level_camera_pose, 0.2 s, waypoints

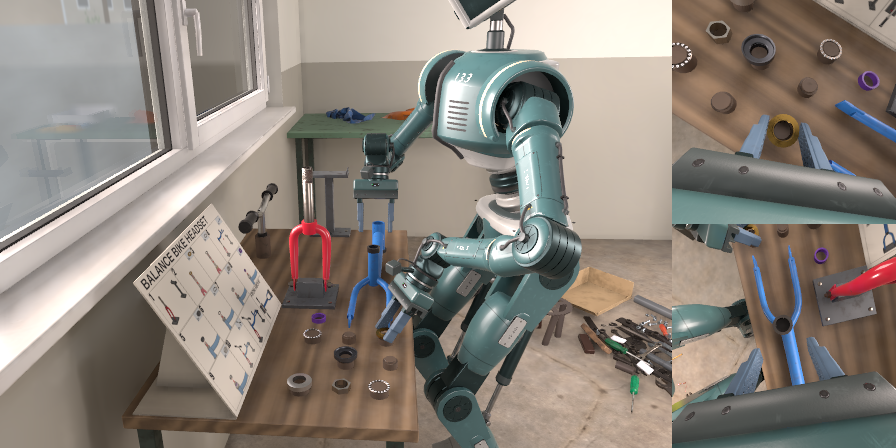R 89 500 1346, -3 94 -34, -99 0 11, 62. L 93 633 1067, -55 82 -15, -26 0 97, 41. Base. Camera 662, -1 34 94, 100 2 0
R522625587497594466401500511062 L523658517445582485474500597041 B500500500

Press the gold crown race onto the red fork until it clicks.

L522649518444582488479500598031
